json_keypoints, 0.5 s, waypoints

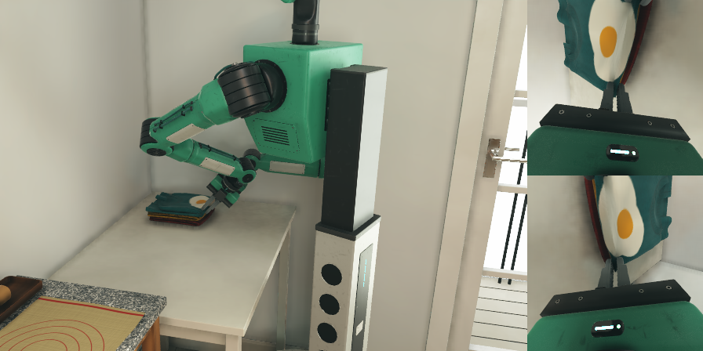R 513 -175 845, 59 27 -76, 70 30 65, 8. L 462 -57 847, 60 27 -75, -69 -31 -66, 8. Base. Camera -705 1300 1586, 53 -78 -32, -82 -57 3
{"right": {"points": [442.6, -207.7, 936.2, 503.4, -179.6, 835.6, 523.1, -171.0, 853.9]}, "left": {"points": [390.3, -89.8, 938.1, 452.2, -61.2, 838.3, 471.4, -52.7, 856.6]}, "base": [0.0, 0.0, 0.000]}

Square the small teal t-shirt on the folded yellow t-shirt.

{"right": {"points": [442.5, -207.8, 936.9, 498.5, -182.3, 832.0, 526.8, -169.8, 857.9]}, "left": {"points": [389.0, -90.0, 938.3, 446.7, -63.2, 834.6, 474.2, -51.0, 860.8]}, "base": [0.0, -0.1, 0.000]}
